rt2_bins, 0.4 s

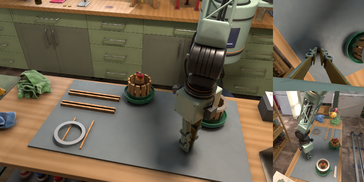R 822 -196 38, 0 0 -100, -76 66 0, 15. Camera 1368 -293 687, -77 -12 -62, -17 99 1

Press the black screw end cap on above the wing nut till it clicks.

0 118 119 153 128 128 128 241
